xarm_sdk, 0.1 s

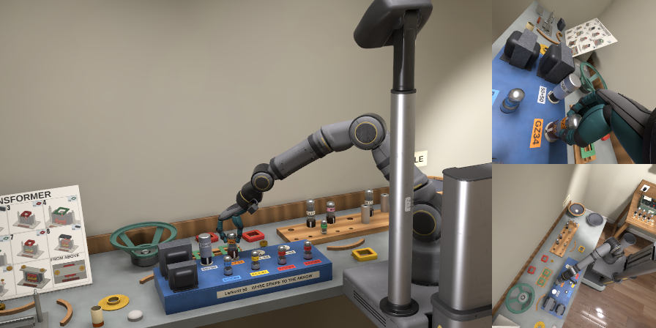R 387 434 120, 1 -2 -100, 60 80 -1, 23, tips 13 19 104, 18 54 105, 4 56 105. Base. Camera -1118 843 793, 92 -29 -28, -31 -95 -5
arm.set_servo_cartesian([386.9, 433.7, 120.1, -179.7, 1.1, 142.9])
arm.set_gripper_position(245)
arm.move_thumb(12.7, 19.4, 104.4)
arm.move_index(17.7, 54.4, 105.4)
arm.move_middle(3.5, 56.0, 105.3)
base.move(0.0, 0.0, 0.0)

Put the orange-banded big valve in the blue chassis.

arm.set_servo_cartesian([386.3, 434.1, 119.8, -179.7, 1.1, 142.9])
arm.set_gripper_position(92)
arm.move_thumb(12.8, 25.6, 103.4)
arm.move_index(17.2, 51.4, 104.8)
arm.move_middle(3.7, 53.5, 104.0)
base.move(-0.1, 0.0, 0.0)
